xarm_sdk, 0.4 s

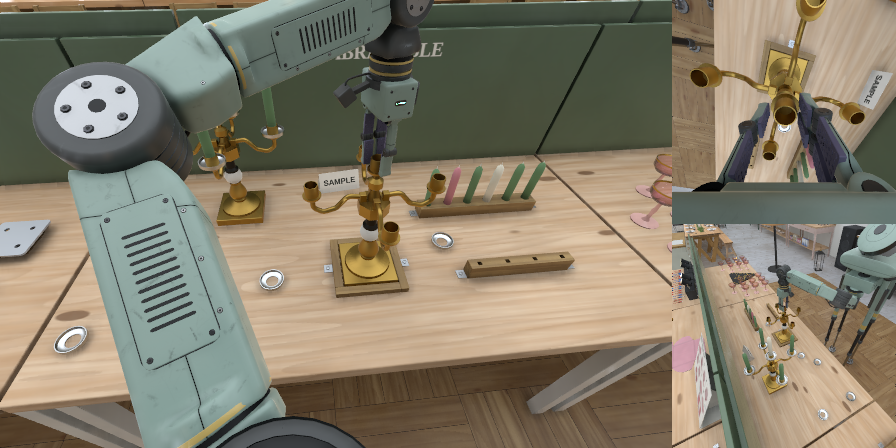R 651 -277 1046, 0 0 -100, 100 -1 0, 37. Base. Camera 232 -30 1352, 67 -26 -70, -36 -93 0
arm.set_servo_cartesian([651.0, -276.9, 1045.8, -180.0, -0.2, 89.3])
arm.set_gripper_position(262)
base.move(0.0, 0.0, 0.0)

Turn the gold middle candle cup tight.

arm.set_servo_cartesian([651.4, -276.9, 1045.4, -180.0, -0.2, 89.4])
arm.set_gripper_position(0)
base.move(-0.1, -0.1, 0.0)
